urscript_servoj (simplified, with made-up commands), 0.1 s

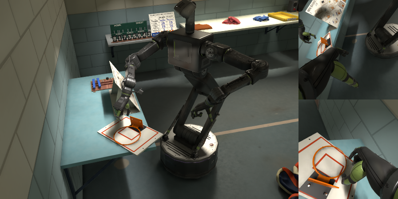R joints 71 10 -78 61 43 -60 47, 649 -15 824, 0 1 -100, 99 16 0, 38, tips 15 10 118, 15 83 117, 6 43 75, -10 40 67, -21 39 60. L joints 6 85 -24 111 109 -60 -70, 328 353 819, -1 9 -100, -15 98 9, 96, tips 16 12 123, 24 -106 124, 6 -106 125, -10 -40 66, -21 -39 59. Torso joints 381. Base. Camera 1408 1080 1724, -58 -64 -51, -72 69 -6
right: servoj([1.2317, 0.1780, -1.3554, 1.0562, 0.7519, -1.0481, 0.8238])
right: rq_move(154)
right: set_thumb([0.015, 0.010, 0.118])
right: set_index([0.015, 0.083, 0.117])
right: set_middle([0.006, 0.043, 0.075])
right: set_ring([-0.010, 0.040, 0.067])
right: set_little([-0.021, 0.039, 0.060])
left: servoj([0.1051, 1.4838, -0.4266, 1.9355, 1.9073, -1.0491, -1.2196])
left: rq_move(0)
left: set_thumb([0.016, 0.012, 0.123])
left: set_index([0.024, -0.106, 0.124])
left: set_middle([0.006, -0.106, 0.125])
left: set_ring([-0.010, -0.040, 0.066])
left: set_little([-0.021, -0.039, 0.059])
set_torso([0.381])
set_base([0.000, 0.000, 0.0000])

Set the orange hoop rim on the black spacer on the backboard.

right: rq_move(185)
right: set_thumb([0.016, 0.019, 0.107])
right: set_index([0.017, 0.073, 0.107])
left: set_thumb([0.015, 0.013, 0.122])
left: set_index([0.024, -0.106, 0.125])
left: set_ring([-0.010, -0.041, 0.066])
left: set_little([-0.022, -0.039, 0.059])
set_base([0.000, 0.000, 0.0001])
